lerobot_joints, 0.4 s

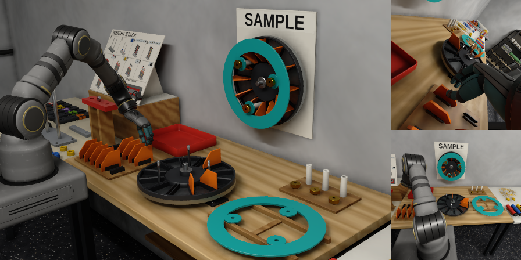R joints -17 46 14 87 -48 71 148, 505 107 887, 14 0 -99, -2 -100 0, 16, tips 13 25 104, 18 54 105, 4 53 105. Torso joints 575. Base. Camera -351 -1185 1430, 61 73 -31, 76 -65 -4
{"j1.pos": -17.3, "j2.pos": 46.1, "j3.pos": 13.7, "j4.pos": 87.3, "j5.pos": -48.4, "j6.pos": 71.1, "j7.pos": 148.4, "grip.pos": 20, "thumb_x.pos": 13.1, "thumb_y.pos": 25.2, "thumb_z.pos": 104.2, "index_x.pos": 18.1, "index_y.pos": 53.9, "index_z.pos": 105.4, "middle_x.pos": 3.9, "middle_y.pos": 53.4, "middle_z.pos": 105.3, "t1.pos": 575.1, "forward.pos": 0.0, "left.pos": 0.0, "turn_left.pos": 0.0}

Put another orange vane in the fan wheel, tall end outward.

{"j1.pos": -18.1, "j2.pos": 49.8, "j3.pos": 12.6, "j4.pos": 86.5, "j5.pos": -49.6, "j6.pos": 68.6, "j7.pos": 150.1, "grip.pos": 21, "thumb_x.pos": 13.0, "thumb_y.pos": 25.1, "thumb_z.pos": 104.1, "index_x.pos": 18.0, "index_y.pos": 54.0, "index_z.pos": 105.4, "middle_x.pos": 3.9, "middle_y.pos": 53.5, "middle_z.pos": 105.3, "t1.pos": 575.1, "forward.pos": -0.2, "left.pos": 0.0, "turn_left.pos": 0.0}
